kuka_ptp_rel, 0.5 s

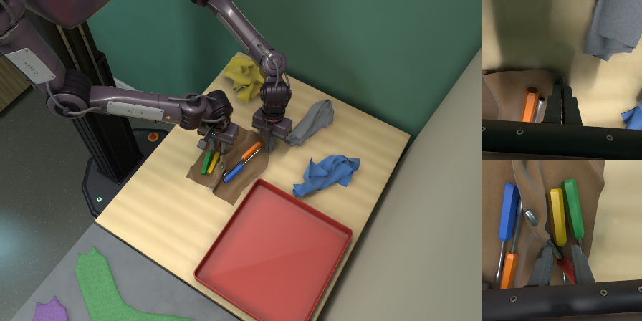R joints 12 -4 -37 64 -20 -76 -45, 410 28 842, -1 0 -100, -98 -20 1, 24. L joints 24 8 -23 47 -38 -49 -38, 537 124 822, 14 -19 -97, 99 0 14, 2. Torso joints 947. Base. Camera 799 -510 1957, -24 42 -88, 85 53 2

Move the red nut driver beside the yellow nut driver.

R: PTP_REL {A1 -0.23, A2 0.06, A3 0.27, A4 0.82, A5 -0.26, A6 -0.63, A7 0.05}
L: PTP_REL {A1 2.05, A2 -0.98, A3 0.12, A4 -3.06, A5 -0.42, A6 -1.33, A7 -0.22}
L: GRIP(0.0)
